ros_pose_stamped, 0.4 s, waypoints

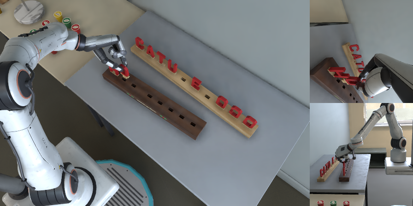R 548 215 148, 5 -65 -76, 100 2 4, 0, tips 21 51 177, 23 78 179, 9 64 90, -14 60 80, -31 59 73. Base. Camera 193 -308 1035, 31 30 -90, 66 -75 -2
pose: {position: {x: 0.5479, y: 0.2150, z: 0.1483}, orientation: {x: 0.660, y: 0.666, z: -0.229, w: 0.262}}
gripper: {position: 0.0000}
thumb: {thumb_x: 0.0209, thumb_y: 0.0512, thumb_z: 0.1766}
index: {index_x: 0.0231, index_y: 0.0784, index_z: 0.1787}
middle: {middle_x: 0.0092, middle_y: 0.0637, middle_z: 0.0896}
ring: {ring_x: -0.0141, ring_y: 0.0603, ring_z: 0.0801}
little: {little_x: -0.0311, little_y: 0.0592, little_z: 0.0726}
base: {forward: 0.0000, left: 0.0000, turn_left: 0.000}

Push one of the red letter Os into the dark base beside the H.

pose: {position: {x: 0.5403, y: 0.2205, z: 0.1437}, orientation: {x: 0.661, y: 0.666, z: -0.232, w: 0.257}}
thumb: {thumb_x: 0.0234, thumb_y: 0.0686, thumb_z: 0.1707}
index: {index_x: 0.0263, index_y: 0.0590, index_z: 0.1715}
middle: {middle_x: 0.0091, middle_y: 0.0632, middle_z: 0.0896}
ring: {ring_x: -0.0142, ring_y: 0.0598, ring_z: 0.0806}
little: {little_x: -0.0302, little_y: 0.0586, little_z: 0.0731}
base: {forward: 0.0001, left: -0.0001, turn_left: 0.000}
